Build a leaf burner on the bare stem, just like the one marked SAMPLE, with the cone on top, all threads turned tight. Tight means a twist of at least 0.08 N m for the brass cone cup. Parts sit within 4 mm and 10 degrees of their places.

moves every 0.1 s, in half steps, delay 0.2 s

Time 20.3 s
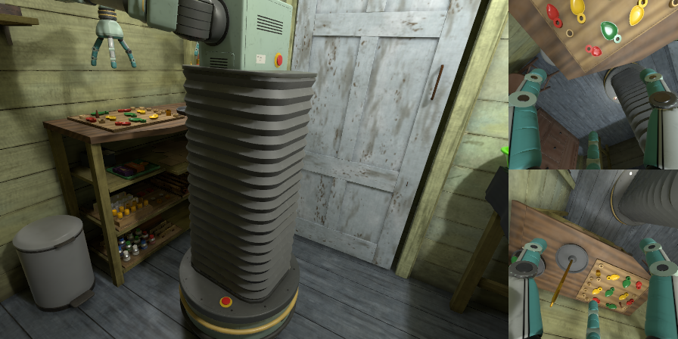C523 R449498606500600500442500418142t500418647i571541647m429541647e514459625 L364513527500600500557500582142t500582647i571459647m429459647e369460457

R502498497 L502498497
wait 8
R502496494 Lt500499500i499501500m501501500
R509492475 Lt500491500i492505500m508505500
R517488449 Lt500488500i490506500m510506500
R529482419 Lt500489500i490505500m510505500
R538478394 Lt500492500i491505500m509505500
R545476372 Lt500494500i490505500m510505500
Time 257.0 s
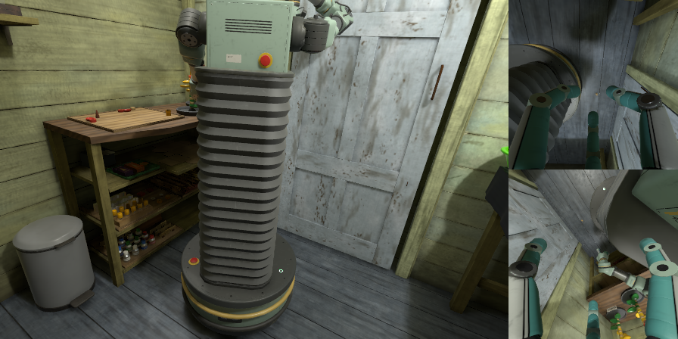C523 R536487557500600500400500510142t500418647i571541647m429541647e594454583 L495636602500600500496500600046t500531647i527485647m473484647e438540584

B502493463
B503491456
B503490451
B503490445
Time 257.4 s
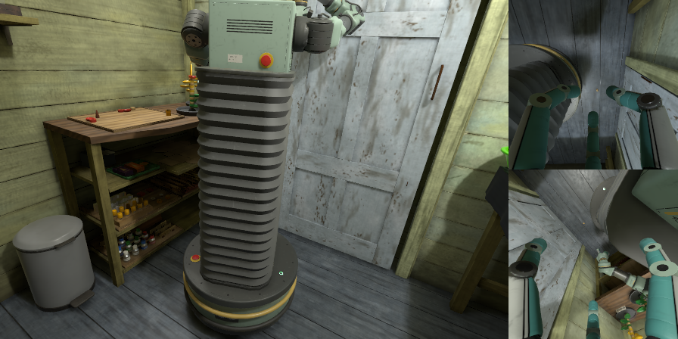C523 R543487554500600500402500518142t500418647i571541647m429541647e603454574 L506636602500600500504500600046t500531647i527485647m473484647e448540589

B503489439
B503487434
B503486430
B503486427
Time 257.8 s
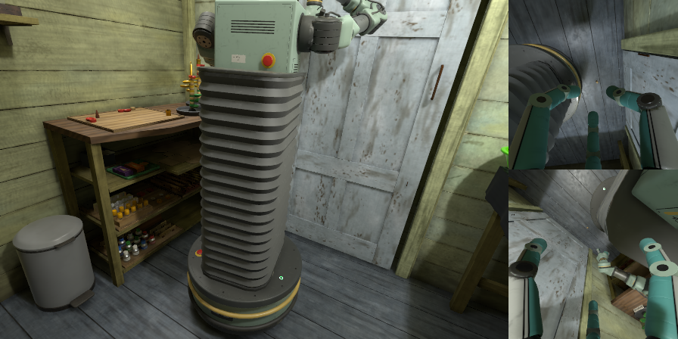C523 R557487545500600500407500536142t500418647i571541647m429541647e618454556 L530637599500600500523500597046t500531647i527485647m473484647e468540596

B504486423
B504485420
B504484418
B504484417
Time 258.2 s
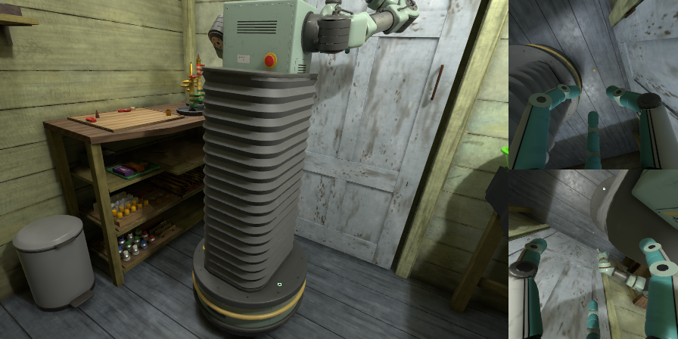C523 R572487530500600500417500556142t500418647i571541647m429541647e634454528 L558636589500600500545500590046t500531647i527485647m473484647e495540601

B504484416
B503484416
B503484416
B504484417
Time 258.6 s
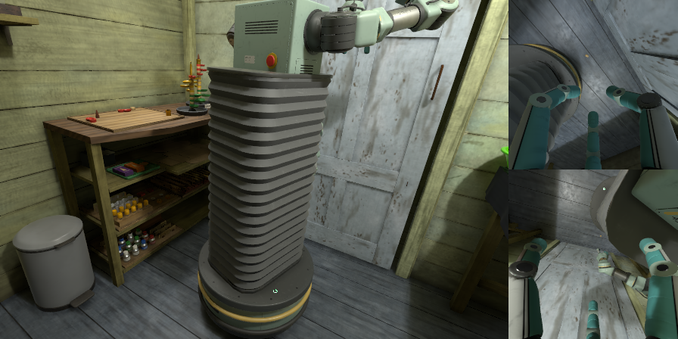C523 R584487511500600500434500575142t500418647i571541647m429541647e643454494 L585637572500600500566500575046t500531647i527485647m473484647e528540598

B504484419
B504485421
B504485424
B503486428
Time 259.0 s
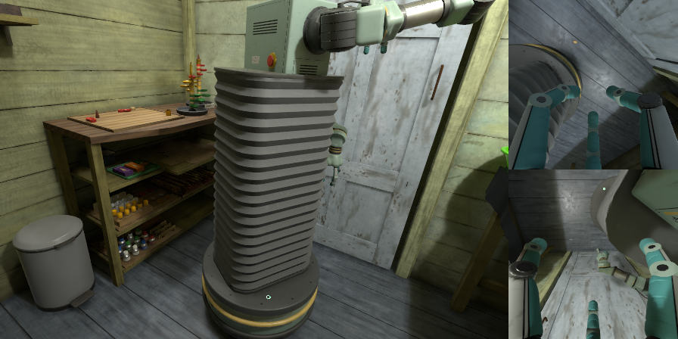C523 R591487489500600500455500589142t500418647i571541647m429541647e644454458 L607637548500600500582500557046t500531647i527485647m473484647e558540588

B503487432
B503488436
B503489441
B503490447
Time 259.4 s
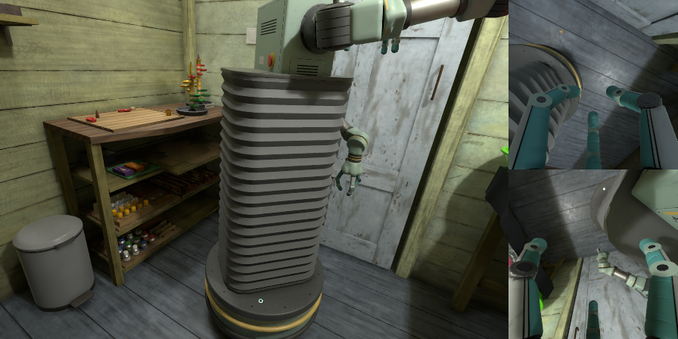C523 R592487469500600500475500597142t500418647i571541647m429541647e637454427 L620636523500600500593500538046t500531647i527485647m473484647e582540573

B502491453
B502492459
B502493466
B502495473
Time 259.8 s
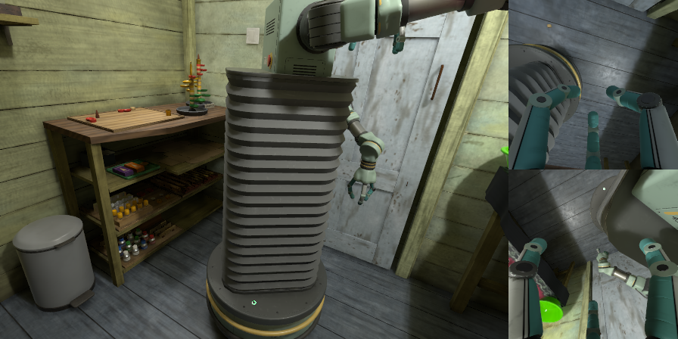C523 R591487457500600500489500599142t500418647i571541647m429541647e627454405 L626637506500600500597500525046t500531647i527485647m473484647e597540558

B501496480
B501498487
B500499494
hold
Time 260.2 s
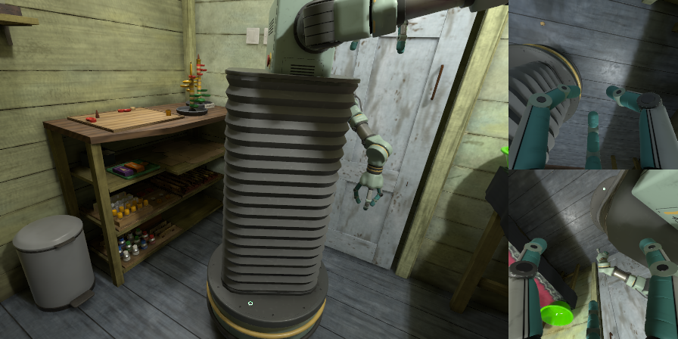C523 R589487449500600500498500600142t500418647i571541647m429541647e621454394 L629637495500600500599500516046t500531647i527485647m473484647e604540549

hold
hold
hold
hold
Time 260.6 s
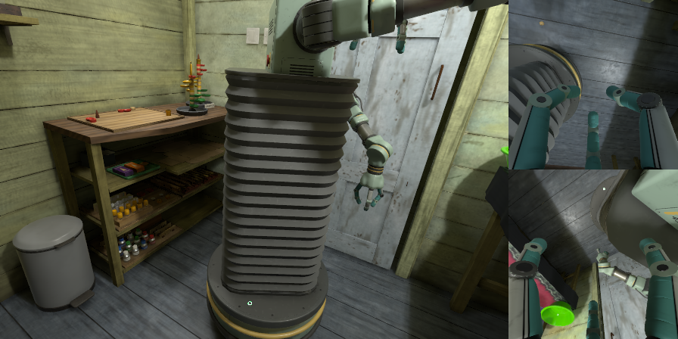C523 R588487448500600500499500600142t500418647i571541647m429541647e620454393 L629636494500600500599500515046t500531647i527485647m473484647e605540548

R497500501 L497500501
R496506502e499510494 L497506501e499508497
R496514502e498518496 L497514501e501518498
R496524502e498528496 L499522502e501526498
R497530501e498536496 L500528500e501534498
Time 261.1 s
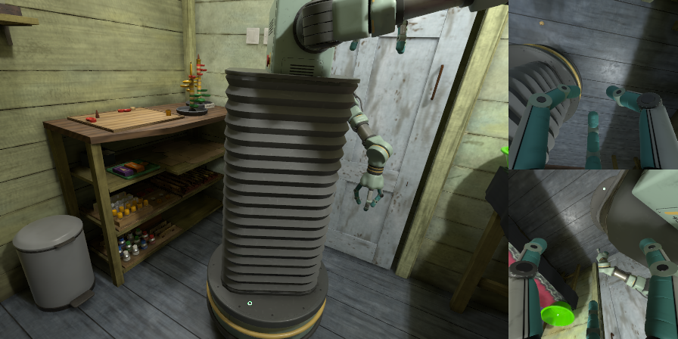C523 R588487448500600500499500600142t500418647i571541647m429541647e620455393 L628637494500600500599500515046t500531647i527485647m473484647e604540548

R497536501e498542496 L500536500e501540498
R497544501e498550496 L497544501e499548497
R496552502e501554496 L497552501e499552494
R496558502e501558496 L499556502e495554492
